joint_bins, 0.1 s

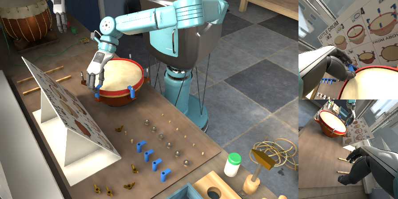R joints 69 72 -34 107 100 -80 -20, 499 -330 211, 0 0 -100, 62 79 0, 60, tips 15 9 124, 21 84 125, 4 84 125. L joints 126 19 -117 92 69 -72 101, 636 107 165, 6 -1 -100, -93 -37 -5, 27, tips 15 -26 124, 24 -68 125, 6 -69 125. Torso joints 186. Base. Camera 1046 800 790, -52 -53 -67, -71 71 -1

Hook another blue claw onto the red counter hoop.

128 128 128 128 128 128 128 159 128 128 128 128 128 128 128 128 128 128 128 126 128 128 129 129 34 128 128 128 128 128 128 128 128 128 128 128 128 128
